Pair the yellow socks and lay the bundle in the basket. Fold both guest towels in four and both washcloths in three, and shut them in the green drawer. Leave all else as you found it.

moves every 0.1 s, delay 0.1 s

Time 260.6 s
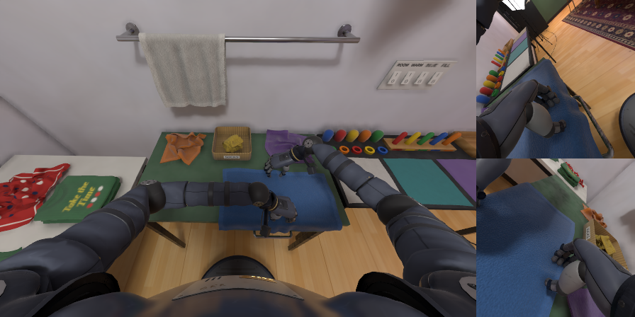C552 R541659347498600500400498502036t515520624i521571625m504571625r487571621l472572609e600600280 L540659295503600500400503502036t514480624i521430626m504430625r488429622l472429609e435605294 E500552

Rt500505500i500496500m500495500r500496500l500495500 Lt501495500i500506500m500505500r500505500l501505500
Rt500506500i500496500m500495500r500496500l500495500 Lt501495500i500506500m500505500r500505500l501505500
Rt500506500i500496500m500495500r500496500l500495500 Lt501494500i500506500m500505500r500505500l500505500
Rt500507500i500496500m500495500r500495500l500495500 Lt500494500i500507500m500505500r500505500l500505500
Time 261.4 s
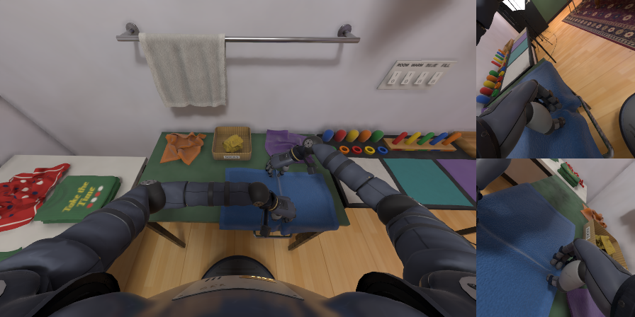C552 R541659347497600500400497502016t515530624i521562625m504560625r487560621l472559609e600600280 L540659295503600500400503502016t514474625i521444626m504442625r487442622l472441609e435605294 E500552

Rt500505500i500495500m500495500r500495500l500495500 Lt501491499i500507499m500505500r500506500l500505500
Rt500507500i500495500m500494500r500495500l500495500 Lt500491499m500505500r500506500l500505500
Ri500494500m500494500r500495500l500495500 Lt500494500m500505500r500506500l500505500
Rt500502499i500493499m500493499r500495500 Lt501498500i500502500m500505500r500504500
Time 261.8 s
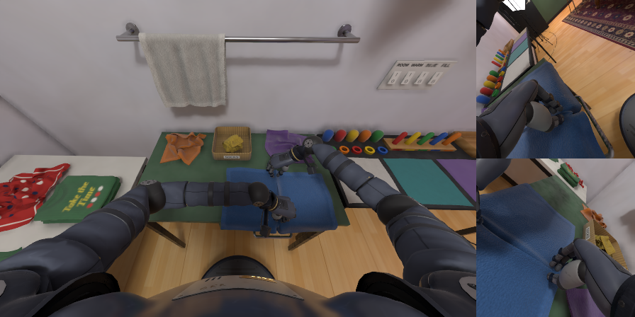C552 R541659347497600500400497502009t515532625i521557626m504555626r487554622l472553609e600600280 L540659295503600500400503502005t514469625i521450625m504448625r487449622l472448609e435605294 E500552

R501504500500500500500i500492499m500492499r500495500 Lt502487497i500506498m500502499
Ri500492498m500497498 Lt503473490i498514494m501506496
Rt500507499i499497499m500497498 Lt505462482i497520490m501509494
Rt501521494i499493497m500494496 Lt506462481i498522489
